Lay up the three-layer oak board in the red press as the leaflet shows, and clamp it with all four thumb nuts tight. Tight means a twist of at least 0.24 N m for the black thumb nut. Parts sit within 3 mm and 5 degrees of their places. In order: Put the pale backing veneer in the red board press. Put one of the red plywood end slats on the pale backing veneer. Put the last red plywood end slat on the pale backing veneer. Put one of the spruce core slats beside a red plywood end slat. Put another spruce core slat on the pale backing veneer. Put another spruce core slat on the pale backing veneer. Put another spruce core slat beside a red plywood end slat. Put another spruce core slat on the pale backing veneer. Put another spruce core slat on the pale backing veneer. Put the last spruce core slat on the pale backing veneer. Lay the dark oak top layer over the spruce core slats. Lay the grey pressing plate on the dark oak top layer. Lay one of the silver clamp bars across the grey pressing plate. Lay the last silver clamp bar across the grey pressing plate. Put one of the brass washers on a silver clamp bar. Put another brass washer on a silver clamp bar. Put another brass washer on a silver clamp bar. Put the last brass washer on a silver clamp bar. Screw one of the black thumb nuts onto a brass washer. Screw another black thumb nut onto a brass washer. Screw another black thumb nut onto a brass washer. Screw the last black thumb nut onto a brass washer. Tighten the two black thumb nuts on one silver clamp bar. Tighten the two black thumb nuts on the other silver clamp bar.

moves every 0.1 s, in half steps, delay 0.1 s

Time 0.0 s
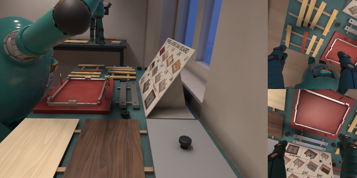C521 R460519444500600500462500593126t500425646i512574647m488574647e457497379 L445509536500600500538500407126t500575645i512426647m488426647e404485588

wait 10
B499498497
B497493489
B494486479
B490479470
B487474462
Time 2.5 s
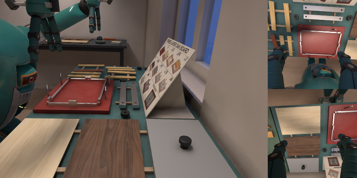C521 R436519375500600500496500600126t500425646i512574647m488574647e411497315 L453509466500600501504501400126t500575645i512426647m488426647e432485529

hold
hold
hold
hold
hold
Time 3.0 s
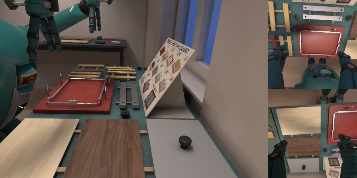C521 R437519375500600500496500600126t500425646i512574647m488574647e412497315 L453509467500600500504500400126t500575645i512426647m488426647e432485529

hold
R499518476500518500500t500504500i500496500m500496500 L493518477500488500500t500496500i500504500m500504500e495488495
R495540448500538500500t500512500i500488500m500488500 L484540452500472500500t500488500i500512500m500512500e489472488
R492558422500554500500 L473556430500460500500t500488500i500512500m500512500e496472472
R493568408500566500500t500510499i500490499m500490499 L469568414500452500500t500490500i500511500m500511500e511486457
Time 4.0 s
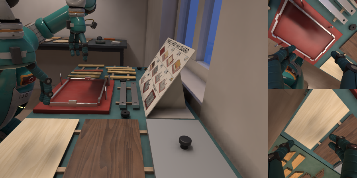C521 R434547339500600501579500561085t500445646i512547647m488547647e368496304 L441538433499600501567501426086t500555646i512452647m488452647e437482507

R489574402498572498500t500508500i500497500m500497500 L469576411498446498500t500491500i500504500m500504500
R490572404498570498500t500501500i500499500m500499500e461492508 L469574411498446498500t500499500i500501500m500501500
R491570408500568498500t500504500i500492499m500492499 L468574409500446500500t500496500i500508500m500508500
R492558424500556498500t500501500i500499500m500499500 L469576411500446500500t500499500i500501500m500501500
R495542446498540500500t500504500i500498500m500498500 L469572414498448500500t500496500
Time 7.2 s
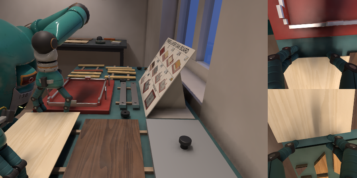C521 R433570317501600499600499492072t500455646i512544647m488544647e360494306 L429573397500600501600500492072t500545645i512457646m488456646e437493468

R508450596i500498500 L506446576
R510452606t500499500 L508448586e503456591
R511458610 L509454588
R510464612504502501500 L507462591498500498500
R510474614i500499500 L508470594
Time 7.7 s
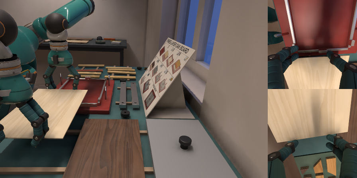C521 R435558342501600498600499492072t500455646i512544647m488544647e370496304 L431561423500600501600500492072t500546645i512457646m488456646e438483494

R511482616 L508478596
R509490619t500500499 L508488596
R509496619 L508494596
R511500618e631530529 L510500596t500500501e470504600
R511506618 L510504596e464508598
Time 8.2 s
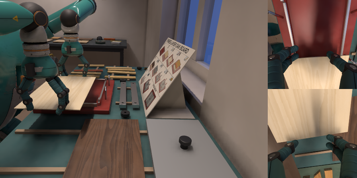C521 R438556374501600498600499493072t500455645i512544646m488544647e400504307 L434559454500600501600500493072t500545646i512457646m488457646e433483524

R509512619 L508510596m500499501e457516597
R509518619 L508518594t500500499e454524590
R511522616 L509522592e449528587
R510528614 L509526592e442530584
R508528607 L507528582
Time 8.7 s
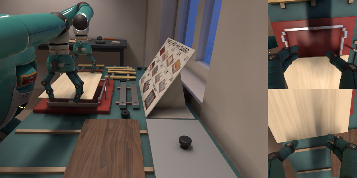C521 R440562400500600498600500493072t500455645i512544646m488544647e432511327 L436564480499600500600501493072t500544645i512457646m488455647e419490551

R507524591 L506524568m500501500
R506516566i500499500 L505516542
L501506512t500502500m500501499
R501498516t500500501
hold
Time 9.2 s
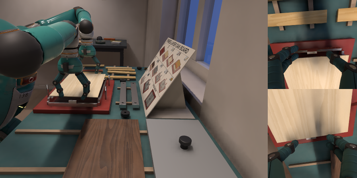C521 R441566411500600498600500493072t500455645i512544646m488544647e441515338 L437568492499600501600501493072t500545645i512457646m488456646e410494560

hold
hold
R500508510 L499506486
R499520506504502499500 L497514484
R499522506 L497514484
R500516510 L497512486498500498500
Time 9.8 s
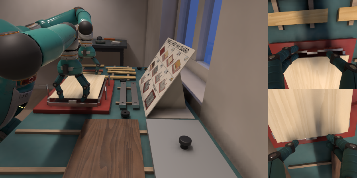C521 R440569411500600498600499493072t500455646i512544646m488544647e440516337 L437570491500600501600501493072t500545645i512457646m488456646e412495559

R501510512t500500499i500500501 L497512488
L499512488
Lt500501501
Rt500499500
Lm500501501
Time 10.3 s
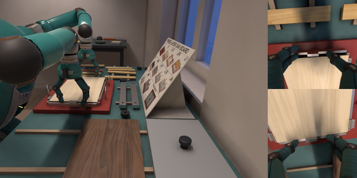C521 R440571411500600498600499493071t500455645i512544647m488544647e441517337 L436573491500600501600500493072t500545646i512457646m488456646e412496559

Lt500502500
hold
R502496508 L500500492
R501496504i500500499 L501500496
R502498502 L500500498
R502498498 L500500500
R501498494 L499500504t500501499
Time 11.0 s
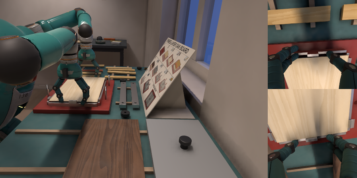C521 R440571411501600499600499492072t500454645i512543646m488544647e440517336 L436573492500600500600500493072t500546646i512457646m488456647e411496560

R500498492 L499500506
hold
Rt500501500 Lt500499500
hold
Lm500499499
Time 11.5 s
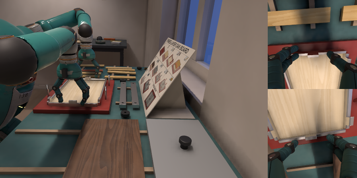C521 R440571410500600500600499492072t500455645i512544646m488544647e439517335 L436573492500600500600500493072t500546645i512457646m488457647e411497560

R502496500 L500496502t500496496i500504495m500504494
R502472498 L499474504500502500500t500491491i500512484m500511484
R506448489500498500500e489468488 L499454513500508500500t500488485i500511485m500511485
R521446455500496500500e463464459 L496468548502534500500t500489488i500509490m500510490e447496530
R538456418500494500500 L492496588502560500500t500493493m500505497e416512549
R546464400500492500500 L490512606502574500500i500504499m500504499
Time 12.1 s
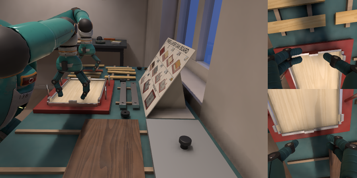C521 R444561403501600500600499494071t500455645i512544646m488544647e431510326 L436566500501600500597500475044t500531631i512470631m488471631e399497567

R547470394498492500500 L489520613502578500500t500497500i500505500m500504500
R547470396498492500500 L489520613504578499500t500502503i500502499m500502499
R546472400498490500500 L489520613504578499500t500497500i500502500m500502500
R538478418498492500500 L491520610504578501500t500497499
R527484443 L492518604504574501500e430520507
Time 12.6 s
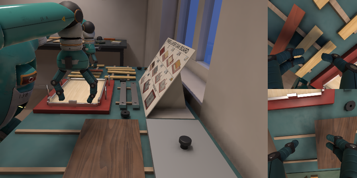C521 R457552373500600500600500503071t500455645i512544646m488544647e414507313 L433572534501600501549500413036t500527630i512475630m488475630e371503575

R514492470 L494516585504560499500
L496510558502542500500
R500498500500498498500 L496506531502522502500
L500502508502508500500
L500500500
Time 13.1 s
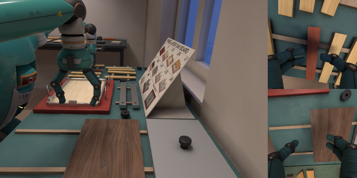C521 R459551369501600500600499504071t500455645i512544646m488544647e412507312 L431575548501600502517502402034t500526629i512475631m488475630e363506576

hold
L500502500
L502516498
L502528498
L502532498
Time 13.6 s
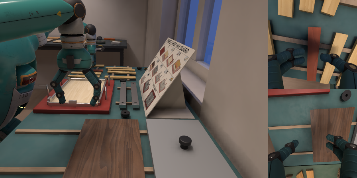C521 R459551369501600500600499504071t500455645i512544646m488544647e413507312 L431577548502600502517502402034t500526629i512475631m488475630e363505576

L500530500
L500518500
hold
hold
Lt500497500i500504500m500504500
Lt500496500i500505500m500505500
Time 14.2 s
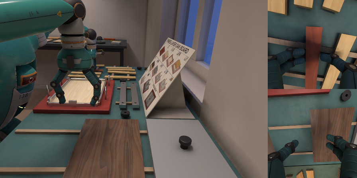C521 R459551369501600500600499504071t500455645i512544646m488544647e413507312 L432582547502600502517502402033t500526629i512476631m488476630e365505576

Li500505500m500505500
Lt500497500i500504500m500504500
Lt500501500i500501500m500501500
Lt500499499i500502499m500502499
L500500500t500497497i500503498m500503498
L500490500t500498498i500502499m500502499
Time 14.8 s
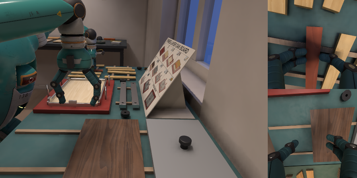C521 R459551369501600500600499504071t500455645i512544646m488544647e413507312 L432582548502600502517502402027t500524629i512480631m488480630e364505576

L500480498t500496498i500504499m500504499
L500466492t500495499
L502452481t500494498
L506448450i500505498m500505498
L511450416500502502500
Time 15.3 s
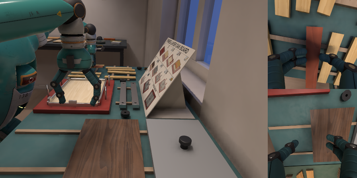C521 R459551369501600500600499504071t500455645i512544646m488544647e413507312 L432572542502600502517502402027t500523630i512480631m488480631e366504576

L515448397500504502500
L513448389
L514452383498504500500e597468475
L513458381498504500500
L515468376500504500500
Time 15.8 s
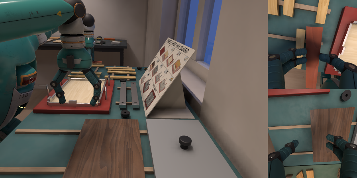C521 R459550369501600500600499504071t500455645i512544646m488544647e413507312 L436558511502600502514502401027t500523630i512480631m488480631e391497570

L514482374498504500500
L516490374498504500500
L516496374498504500500e603464408
L516502374498504500500e593468398
L516504374498504500500e583478392
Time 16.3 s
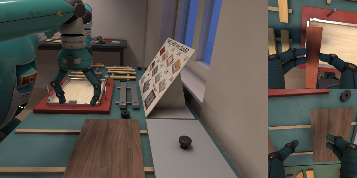C521 R459551369500600500600500504071t500455645i512544646m488544647e413507312 L441556473501600503510502401027t500523630i512480631m488480631e421487546

L514512374498504500500e576490386
L514518374498504498500e565496384
L515528376498504498500e557506382
L515536380498504500500e548518381
L516544382498504500500e539526383
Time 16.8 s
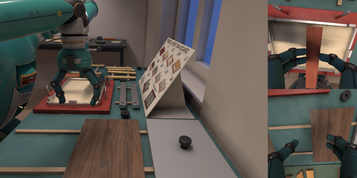C521 R459551369501600500600499504071t500455645i512544646m488544647e413507312 L444562442501600502507502400027t500523630i512480631m488480631e439487513

L515544388e527528388
L511536410500502498500
L509526435500504498500
L505516468
L502504491
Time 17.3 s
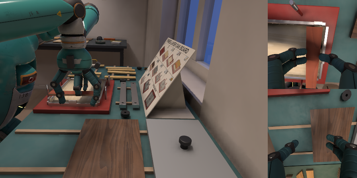C521 R459551369501600500600499504071t500455645i512544646m488544647e413507312 L447571420501600503504503400027t500523630i512480631m488480631e443493491

R500500502 L502500502
hold
hold
L500500500
L502506500
L504518499503500503500
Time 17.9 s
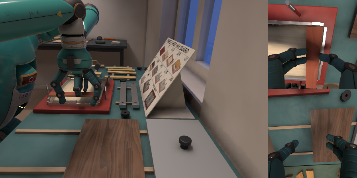C521 R459551370501600500600499504071t500455645i512544646m488544647e413507312 L447572420501600502504502400027t500523630i512480631m488480631e443494491

L503526497
L502526498502500502500
L501518496
L500510490
L500504490
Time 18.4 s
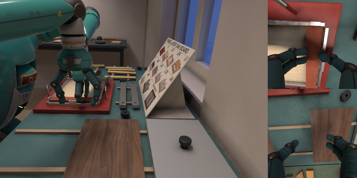C521 R459551370501600500600499504071t500455645i512544646m488544647e413507312 L448577419500600504504504400027t500523630i512480631m488480631e444497488

hold
hold
Lt500495498i500504499m500504498
L500498500t500498499i500501499m500501499
L500496500t500501500i500499500m500499500
L500494500t500502500i500498500m500498500
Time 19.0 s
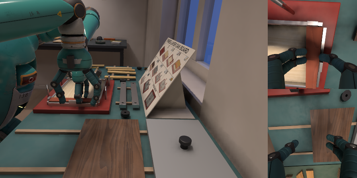C521 R459551370501600500600499504071t500455645i512544646m488544647e413507312 L448576418500600504504504400027t500524630i512480631m488480631e444497488

L500486500t500504500i500496500m500496500
L500476500t500502500i500496500m500496500
L500474500
L500478500
L500488500
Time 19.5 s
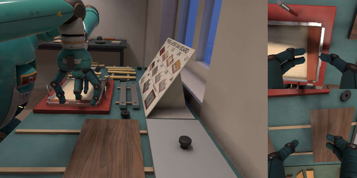C521 R459551370501600500600499504071t500455645i512544646m488544647e413507312 L448571418500600504504504400034t500526630i512475631m488475631e443495488

hold
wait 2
B500503497
B500508491
B500513484
B500518478
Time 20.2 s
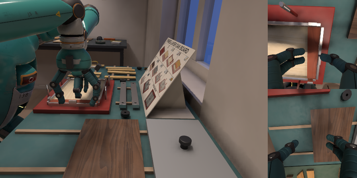C521 R457551370501600500600499501071t500455645i512544646m488544647e409507313 L447571419500600504502504400034t500526630i512475631m488475631e444495489

B501522472
B501526467
B501530464
B501533460
B501534458
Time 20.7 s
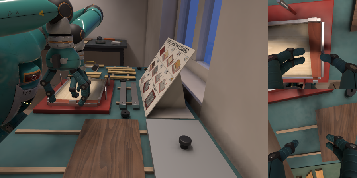C521 R449551371501600500599499490071t500455645i512544646m488544647e393507322 L444571421500600504490504401034t500526630i512475631m488475631e450495491

B501535456
B501536456
B501535456
B501534458
B501532461
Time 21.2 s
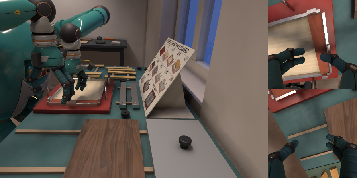C521 R437551374501600500596499473071t500455645i512544646m488544647e373507335 L441570424501600504474504404034t500526630i512475631m488475631e458495492

B501529464
B501525468
B500521473
B500517479
B500512485
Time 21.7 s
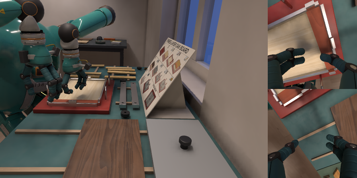C521 R428551378501600500592499461071t500455645i512544646m488544647e362507346 L439571427502600504461504408034t500526630i512475631m488475631e464495493

B500507492
hold
hold
R503472497500498500500 L500472502
R515450495500494500500 L505448515500494500500
